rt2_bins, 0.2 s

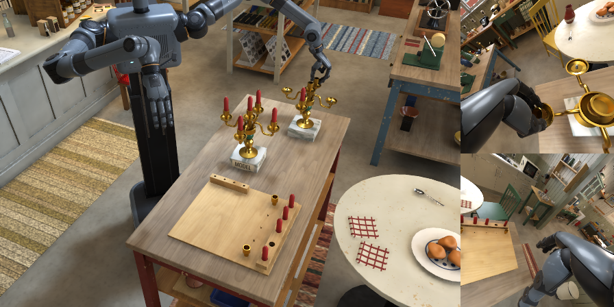R 606 -24 424, 0 0 -100, 100 0 0, 96, tips 17 -13 122, 29 106 123, 6 107 125, -18 107 121. L 256 754 240, -5 -29 -96, -30 -91 29, 21, tips 17 -27 124, 25 -65 125, 6 -65 125, -14 -42 57. Base. Camera 1791 -164 1205, -74 23 -63, 30 95 0

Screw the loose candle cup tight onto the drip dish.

0 128 128 128 128 128 128 0 128 128 128 128 128 128 128 128 128 128 128 128 128 128 128 128 128 128 237 128 130 129 128 126 128 128 127 128 128 128 129 128 128 128
